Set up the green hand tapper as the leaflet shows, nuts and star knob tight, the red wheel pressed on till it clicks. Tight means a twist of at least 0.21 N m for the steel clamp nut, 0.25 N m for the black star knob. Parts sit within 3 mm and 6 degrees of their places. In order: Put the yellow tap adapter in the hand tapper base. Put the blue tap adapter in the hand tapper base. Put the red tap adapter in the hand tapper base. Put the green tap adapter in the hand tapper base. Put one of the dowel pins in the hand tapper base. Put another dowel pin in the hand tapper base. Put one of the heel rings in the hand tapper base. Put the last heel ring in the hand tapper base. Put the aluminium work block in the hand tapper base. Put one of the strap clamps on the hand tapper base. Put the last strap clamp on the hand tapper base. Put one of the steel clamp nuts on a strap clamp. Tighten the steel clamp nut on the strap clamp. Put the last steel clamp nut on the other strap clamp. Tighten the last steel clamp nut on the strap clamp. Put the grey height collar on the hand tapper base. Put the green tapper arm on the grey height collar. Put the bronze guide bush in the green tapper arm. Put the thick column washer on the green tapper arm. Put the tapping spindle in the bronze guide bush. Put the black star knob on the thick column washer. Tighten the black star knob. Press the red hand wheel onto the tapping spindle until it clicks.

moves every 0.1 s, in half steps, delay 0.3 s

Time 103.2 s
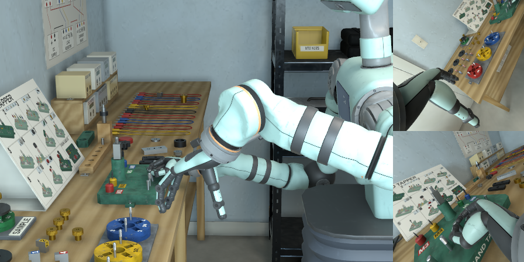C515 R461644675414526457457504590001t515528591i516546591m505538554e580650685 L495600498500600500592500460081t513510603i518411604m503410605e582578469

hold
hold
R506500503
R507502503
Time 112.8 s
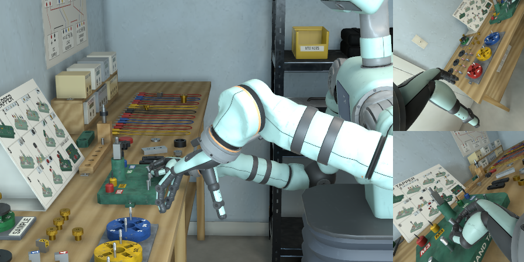C515 R462644675413523457457507590001t515529591i516546592m505538554e581650684 L495600498500600500592500460081t513510603i518411604m503410605e583577469

R500504502
R500502500
R500500498
hold
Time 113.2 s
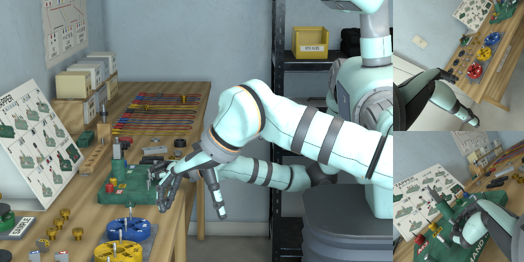C515 R462646675413523457457507590001t515529591i516546592m505538554e582651683 L495600498500600500592500460081t513510603i518411604m503410605e583577469

R500498502
hold
R503498505
R505500505
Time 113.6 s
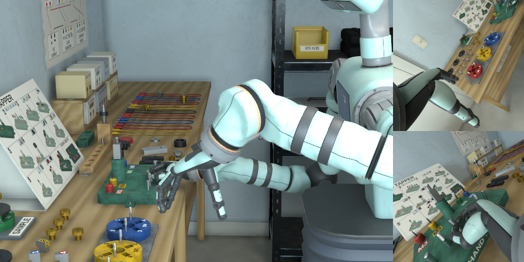C515 R462647675413523457457507590001t515529591i516546592m505538554e581651683 L495600498500600500592500460081t513510603i518411604m503410605e583577469

R506502503
R506502501
R507504503
hold
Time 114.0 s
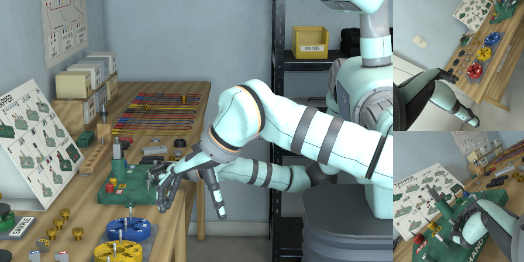C515 R462647675413523457457506590001t515529591i516546592m505538554e582651683 L495600498500600500592500460081t513510603i518411604m503410605e583577469

hold
hold
hold
hold
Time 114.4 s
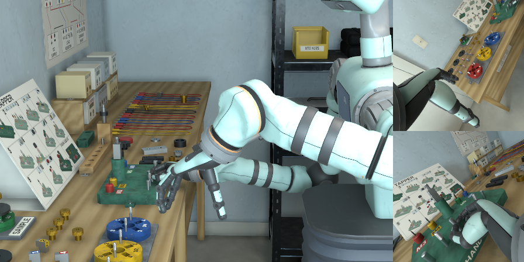C515 R462647675413523456457506590001t515529591i516546592m505538554e582651683 L495600498500600500592500460081t513510603i518411604m503410605e583577469

R504496503
R504490503e499498508
R502482502
R498478500t500504498i500497498
hold
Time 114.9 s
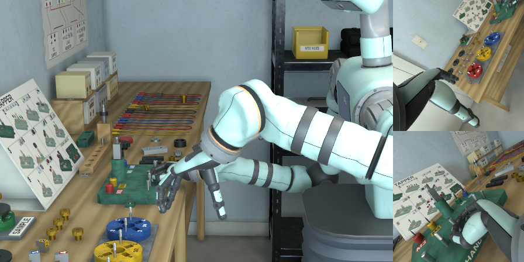C515 R462647675413523457457506590001t515529591i516546592m505538554e582651683 L495600498500600500592500460081t513510603i518411604m503410605e582577469

hold
R502496500i501496498
hold
hold
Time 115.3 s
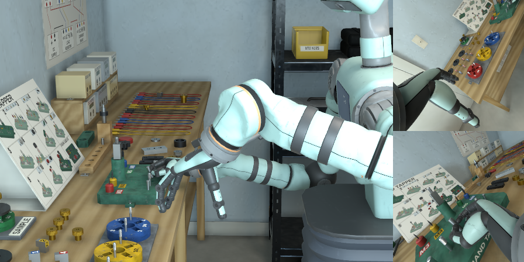C515 R462644675413523457457507590001t515529591i515546592m505538554e581650684 L495600498500600500591500460081t513510603i518411604m503410605e582577469

hold
hold
R502500502499500504500
R502502502499500508500
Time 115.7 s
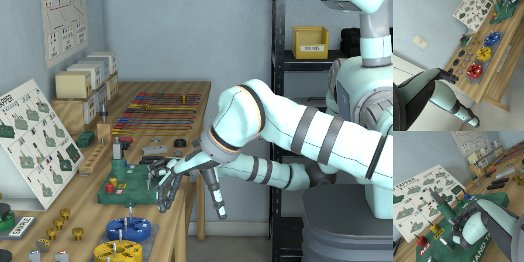C515 R462644675413523457457507590001t515529591i516546592m505538554e581650684 L495600498500600500592500460081t513510603i518411604m503410605e583577469

R504502503496500509500
R503502505496500509500
R503502505499500508500
R504500503499500506500
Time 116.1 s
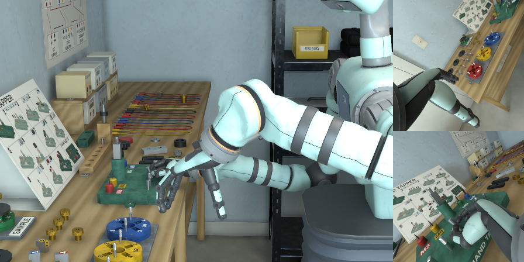C515 R462644675412519456457506590001t515529591i516546592m505538554e582651683 L495600498500600500592500460081t513510603i518411604m503410605e583577469

R504502501
R502504500
R502504502
R502504502
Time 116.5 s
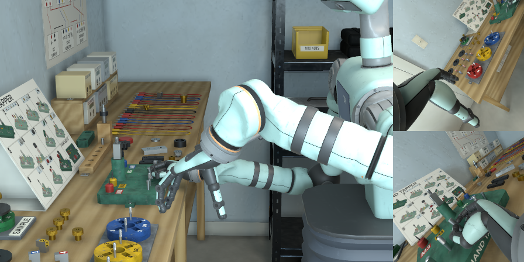C515 R462645675411514456456505590001t515529591i516546592m505538554e583651681 L495600498500600500592500460081t513510603i518411604m503410605e583577469

R502504500
R500500498
R498500500
hold
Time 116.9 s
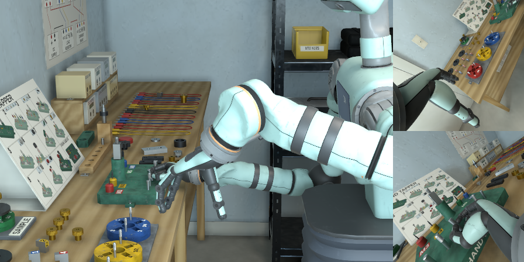C515 R462647675411514456456505590001t515529591i516546592m505538554e583652680 L495600498500600500592500460081t513510603i518411604m503410605e582577469

R499500504
R501502504
R504502503
R506504503
R507506503
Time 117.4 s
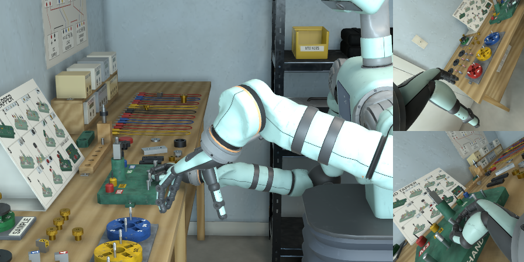C515 R462647675411514456456505590001t515529591i516546592m505537554e583652680 L495600498500600500592500460081t513510603i518411604m503410605e582577469

R507508505498502500500
hold
hold
R505508505
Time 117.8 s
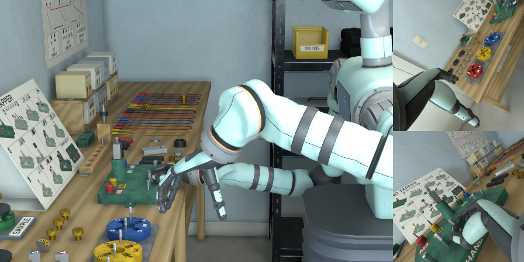C515 R462647675411514456456504590001t515529591i516546592m505538554e584652680 L495600498500600500592500460081t513510603i518411604m503410605e582577469

hold
hold
R505502505
R505498505
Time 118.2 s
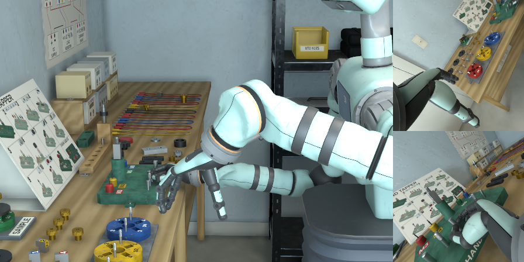C515 R462647675411514456456504590001t515529591i516546592m505538554e584652680 L495600498500600500592500460081t513510603i518411604m503410605e582577469

R505492505
R504486503e498498510
R500484500e494498509
R498486498e494498501
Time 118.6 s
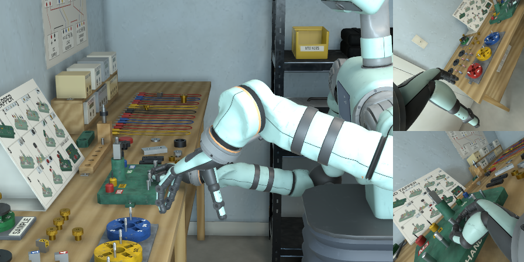C515 R462647675411515456457505590001t515529591i516546592m505538554e584652680 L495600498500600500591500460081t513510603i518411604m503410605e582577469

Re496498499
hold
hold
hold
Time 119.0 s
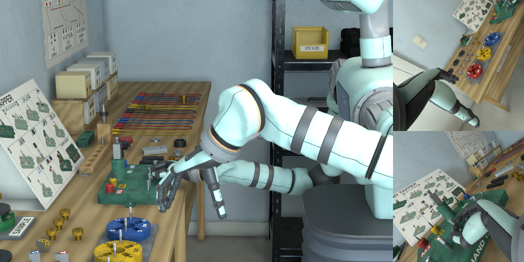C515 R462644675411514457457505590001t515529591i516546592m505538554e583651681 L495600498500600500591500460081t513510603i518411604m503410605e582577469

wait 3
R504496503500502500500
R505494505502506500500
R509494508502510500500
R511494508502514500500
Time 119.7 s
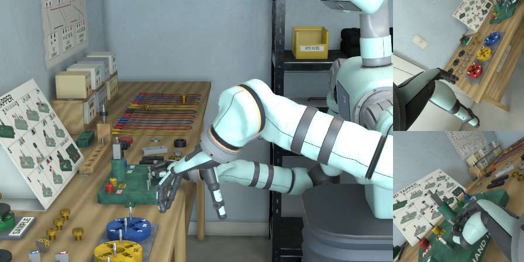C515 R462644675411514457457505590001t515529591i516546592m505538554e583652681 L495600498500600500592500460081t513510603i518411604m503410605e583577469

R513492508502516500500
R514492511502518502500
R514494511501520504500
R514498513501522504500
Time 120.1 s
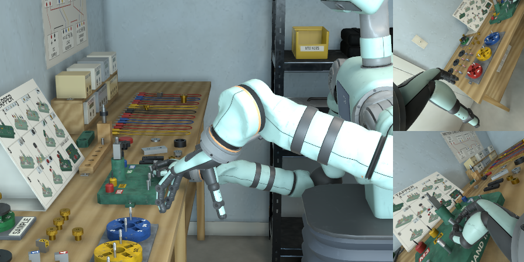C515 R464644677408515465465504594001t515529591i516546592m505538554e584653674 L495600498500600500592500460081t513510603i518411604m503410605e582577469

R514502511501520504500e501502460
R514504511501520506500e502500476
R512504510501518508500e500500478
R510504510501516508500e500500480
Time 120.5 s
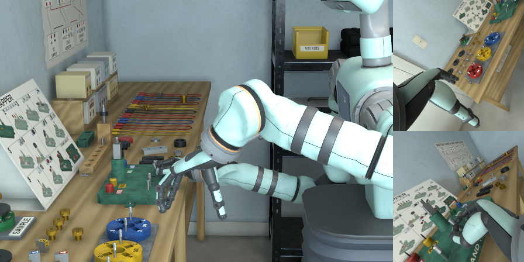C515 R466643680403513479479502598001t515529591i516546592m505538554e585654664 L495600498500600500592500460081t513510603i518411604m503410605e582577469

R511506508501514506500e499500486
R509502506501512506500e499498494
R505500505499508504500e498498502
R503500505500504502500
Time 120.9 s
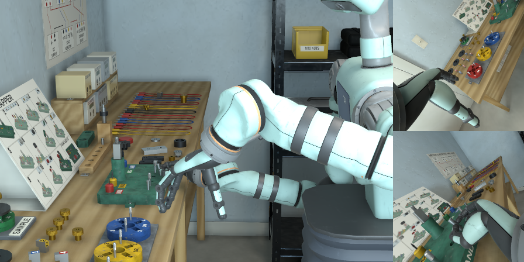C515 R469645682401508492492501600001t515529591i516546592m505538554e586654660 L495600498500600500591500460081t513510603i518411604m503410605e582577469

hold
R504498503
hold
hold
